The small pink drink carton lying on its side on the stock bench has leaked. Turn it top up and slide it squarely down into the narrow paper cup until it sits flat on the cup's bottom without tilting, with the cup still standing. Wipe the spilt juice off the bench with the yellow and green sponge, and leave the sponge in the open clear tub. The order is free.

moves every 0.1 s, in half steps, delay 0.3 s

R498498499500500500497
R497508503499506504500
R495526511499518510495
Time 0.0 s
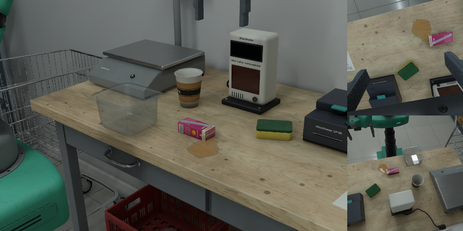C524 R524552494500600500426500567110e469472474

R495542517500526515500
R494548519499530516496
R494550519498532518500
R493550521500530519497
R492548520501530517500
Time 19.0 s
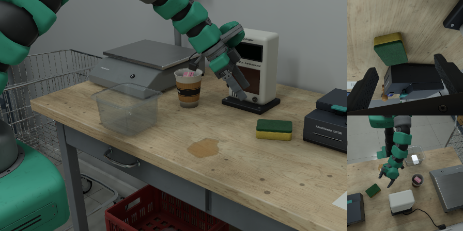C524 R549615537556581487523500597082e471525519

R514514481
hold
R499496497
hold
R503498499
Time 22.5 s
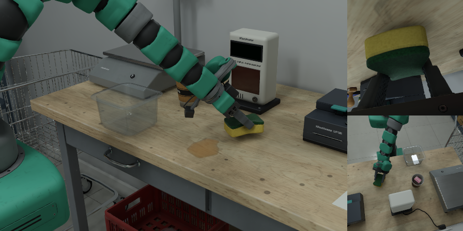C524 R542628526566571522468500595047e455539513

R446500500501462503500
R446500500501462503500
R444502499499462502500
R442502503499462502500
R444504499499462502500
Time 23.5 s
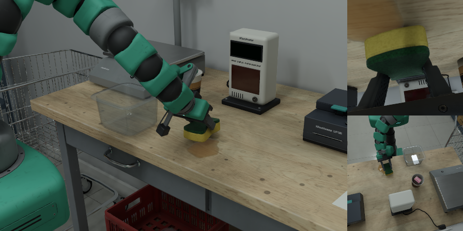C524 R513628524538572559416501553047e452538507

R465502498499476502500e512498487
R481500500499486502500
hold
hold
hold
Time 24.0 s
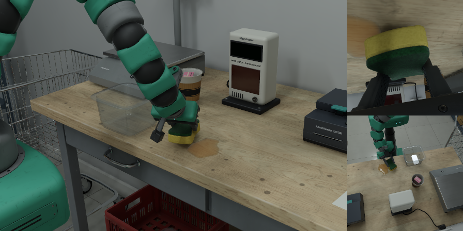C524 R502629524522572566405501530047e459533501

hold
hold
hold
R500498500
hold
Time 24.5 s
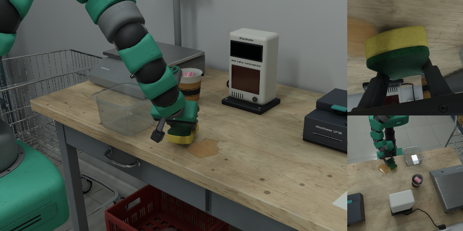C524 R502629524521572566405500530047e459533501

hold
hold
R503512497
R510524495
R524524491
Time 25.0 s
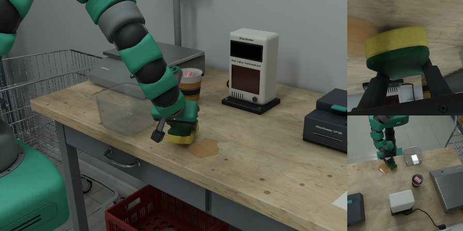C524 R502629524521572566405500530047e459533501

R538516487
R554508481
R567502479
R575500475e584486438
R573500474
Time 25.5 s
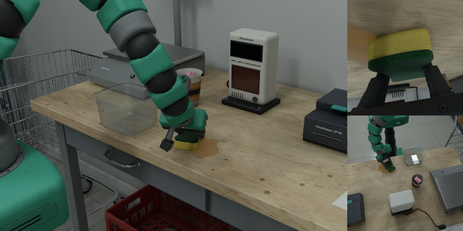C524 R511634522520572566404500529047e468537497

R563500467500502500500
R546498460
R520500450
R491498449
R465498464
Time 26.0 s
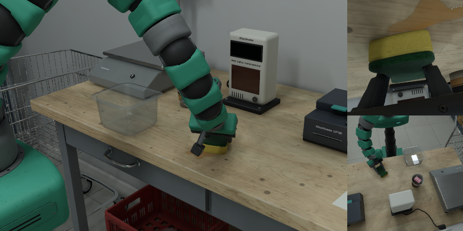C524 R528634514520572567404499530047e485535482

R449500482
R434500505
R426500517
R421498524
R424498522
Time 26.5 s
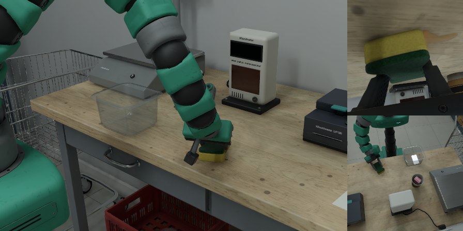C524 R518634507521572566405500530047e480535483

R435488520
R447478515
R463472512e503450478
R479472508e537432442
R488476505e537446440
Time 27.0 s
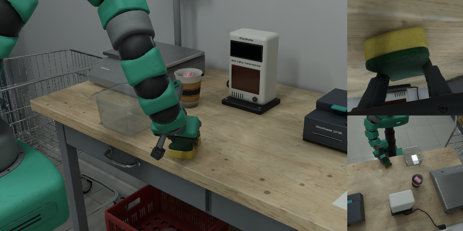C524 R502633512521572566405500530047e469534492

R491486503e519474466
hold
hold
hold
R495488503499502502500e509482478
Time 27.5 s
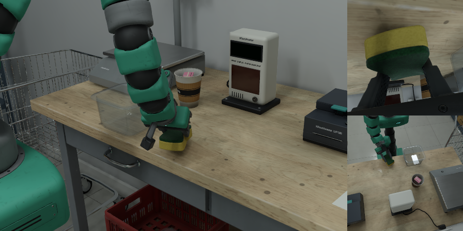C524 R497628513521572566405500530047e472522483

R491480508497504501500e517464453
R493478508496504501500e523462434
R493478510496502501500e524470422
R495476511497502501500e521480419
R491476510497502503500e507484444
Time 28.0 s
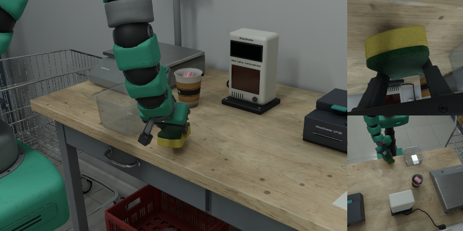C524 R496625514522573564405500533047e476517474

R489478509496502505500e489478488
R482460517492506506500e457454531
R472434529486512504500e421424545
R464416535484516503500e408414534
R462414536483518507500e414420521
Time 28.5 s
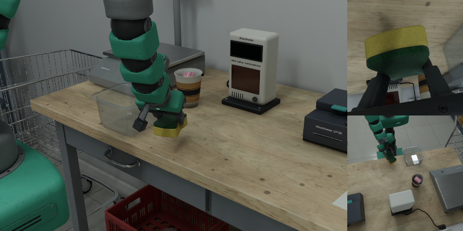C524 R493618518522577560407498536047e473508466

R459426544483518507500e423434526
R452442552485518508500
R444462560484516510500
R439482567484516510500
R433498569484518510500
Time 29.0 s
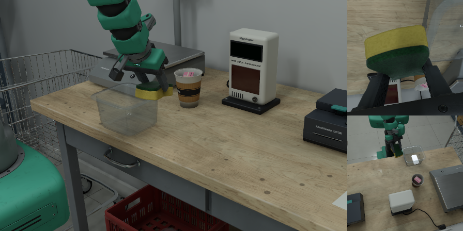C524 R482598530525586544414499551047e450489475

R436506570487516508500
R445516556489514507500
R460520540492510506500
R478512525496506505500
R491506508
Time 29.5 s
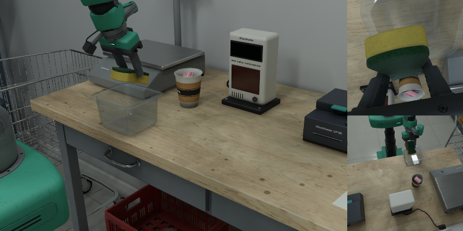C524 R465598548523594527423500564047e435487499

R499500497500500500500
hold
hold
hold
R501536503
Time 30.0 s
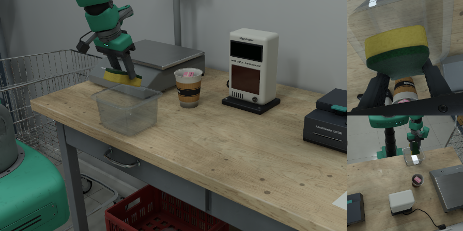C524 R462600551521594525425500566047e433489503

R505574506
R506590506
R505586504500500500500
R503576503
R503562503
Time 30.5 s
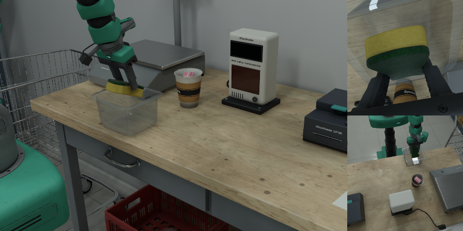C524 R463613552521595524425500566047e435498511

R500544500
R500524500
R500508500
hold
hold
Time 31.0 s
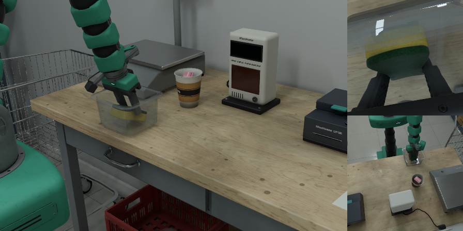C524 R464629553521595524425500566047e437509520

hold
R500498500500502500525
hold
hold
hold
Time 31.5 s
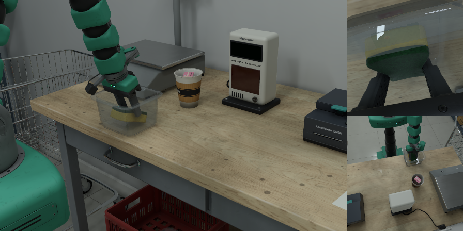C524 R464630553521595524425500566047e437511521

R497482497
R492454491
R489430488501498498500
R486418485503498497500
R483416480506500494508
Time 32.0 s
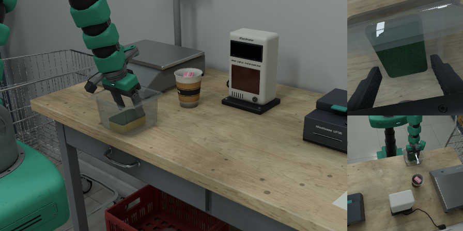C524 R463625552522595524426500567072e435507518

R480412475509502490500
R479422475509502490500
R483436480509500492500
R492458487506500495500
hold
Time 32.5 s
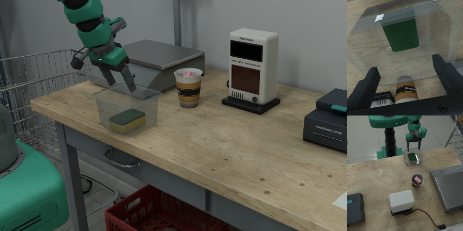C524 R458603547528591531425500566080e423490503

R499496497
hold
hold
hold
hold
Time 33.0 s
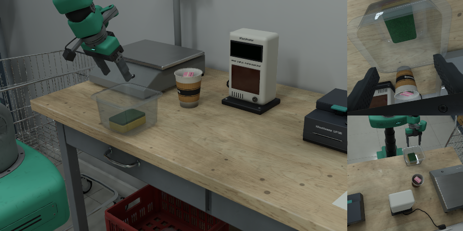C524 R457598545530589534425500566080e419487498

R501498498501500498500
hold
R498498499
hold
hold
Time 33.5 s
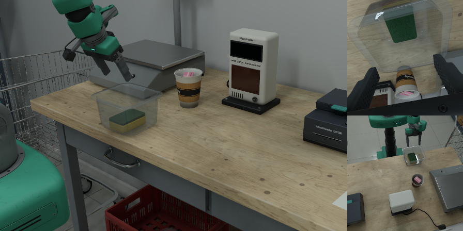C524 R457598545530589534425500566080e419487499

hold
hold
hold
hold
hold
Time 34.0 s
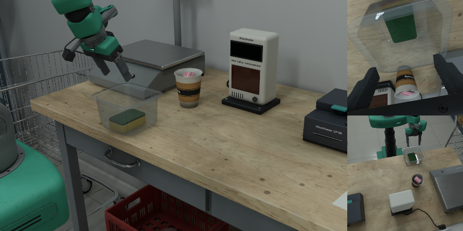C524 R457598545530589534425500566080e418487499

hold
hold
hold
hold
hold
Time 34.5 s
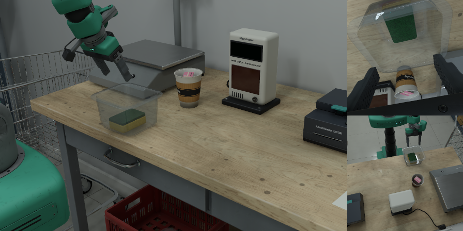C524 R457598545530589534425500566080e418487499

done
